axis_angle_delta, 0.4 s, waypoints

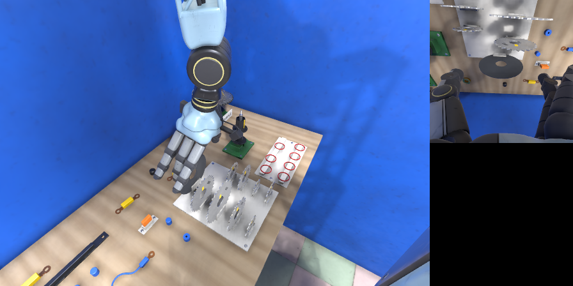R 584 98 172, 17 8 -98, -42 91 0, 152, tips 0 -90 176, 30 123 158, 0 88 178, -30 123 158. Camera 184 282 597, 64 -39 -66, -53 -85 -1

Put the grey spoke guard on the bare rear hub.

position: 2.4 1.3 -9.3; rotation: -0.50 0.86 -0.08 0.9; thumb: 0.0 -0.1 0.0; index: 0.0 0.2 -0.2; middle: 0.0 -0.1 -0.1; ring: 0.0 0.2 -0.2
